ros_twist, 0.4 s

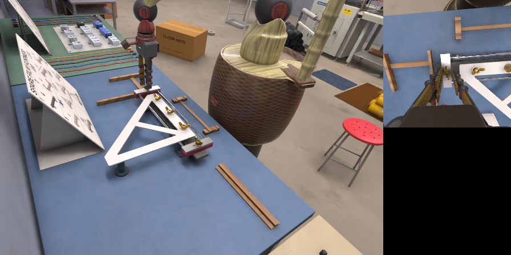R 456 -137 102, -1 1 -100, -16 99 1, 26. Base. Camera 682 744 605, -36 -69 -63, -92 38 11

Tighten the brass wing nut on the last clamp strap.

twist: {linear: {x: -0.060, y: -0.012, z: 0.191}, angular: {x: 0.00, y: 0.00, z: 0.00}}
gripper: {position: 0.060}
cmd_vel: {linear: {x: 0.000, y: 0.000}, angular: {z: 0.000}}
